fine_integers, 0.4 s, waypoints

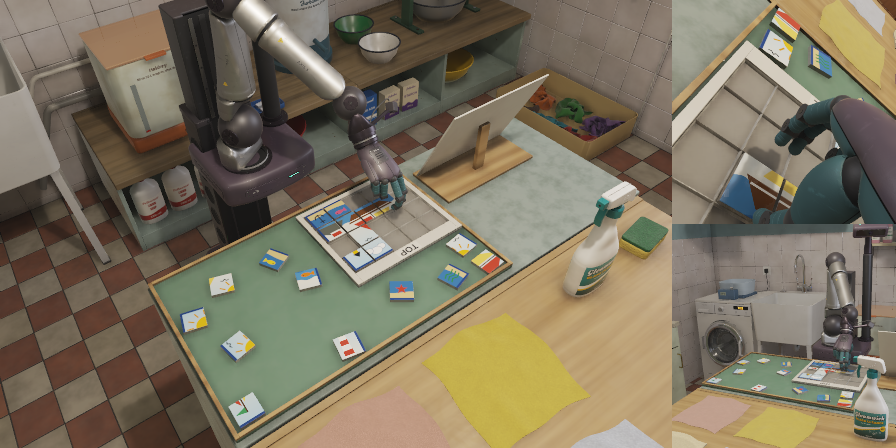R 448 179 59, 2 0 -100, 100 3 2, 57, tips 15 11 125, 24 83 125, 6 83 125, -10 41 65, -22 39 59. Base. Camera 1216 -446 950, -60 37 -70, 57 82 -5
44848,17947,5908,21850,22420,164,5739,1508,1066,12452,2374,8292,12530,620,8317,12526,-967,4067,6517,-2156,3941,5893,0,0,0

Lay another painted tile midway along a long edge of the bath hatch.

56470,10936,7233,15953,26957,211,5750,1512,987,12450,2371,8313,12531,616,8338,12530,-969,4071,6532,-2135,3888,5832,-10,-6,-1
